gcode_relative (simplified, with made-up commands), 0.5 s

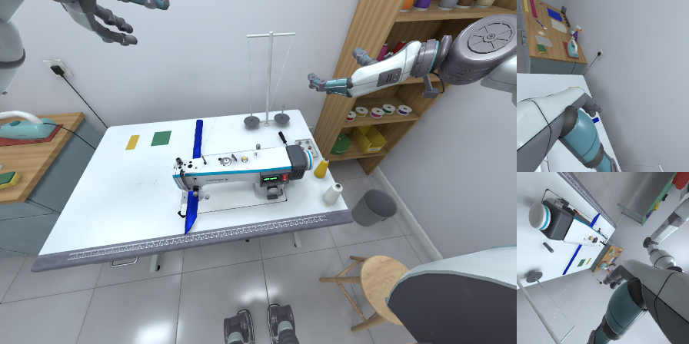R 626 -312 502, 96 26 -12, -29 89 -35, 119, tips 21 -14 152, 30 130 154, 6 130 154. L 709 157 606, 68 -59 -43, -43 -80 41, 119, tips 21 14 152, 30 -130 154, 6 -130 154. Base. Head -10 54. Camera 163 -13 716, 58 -10 -81, -18 -98 0

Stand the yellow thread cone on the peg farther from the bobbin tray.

T1 G91 G1 X-3.1 Y-21.1 Z-24.0 A38.1 B34.7 C-13.0 S119.0
